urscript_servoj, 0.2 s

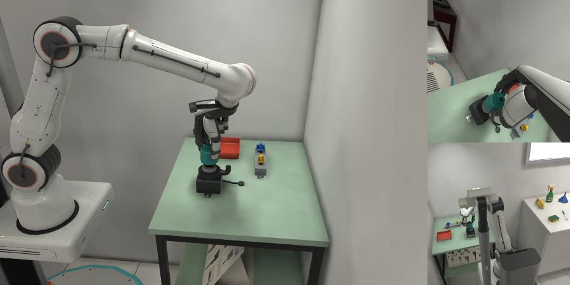R joints -9 19 91 2 104 -151, 522 190 963, 0 0 -100, -50 87 0, 47, tips 20 33 176, 34 101 178, 9 102 178, -14 60 80, -31 59 73. Torso joints 417. Camera 637 -698 1465, -10 88 -47, 99 11 -1
servoj([-0.1546, 0.3369, 1.5837, 0.0277, 1.8136, -2.6392])
rq_move(167)
set_thumb([0.020, 0.033, 0.176])
set_index([0.034, 0.101, 0.178])
set_middle([0.009, 0.102, 0.178])
set_ring([-0.014, 0.060, 0.080])
set_little([-0.031, 0.059, 0.073])
set_torso([0.417])

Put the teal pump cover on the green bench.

servoj([-0.1334, 0.2763, 1.6136, 0.0800, 1.7618, -2.5048])
rq_move(194)
set_thumb([0.022, 0.064, 0.167])
set_index([0.032, 0.086, 0.174])
set_middle([0.008, 0.086, 0.173])
set_ring([-0.015, 0.060, 0.079])
set_little([-0.030, 0.058, 0.073])
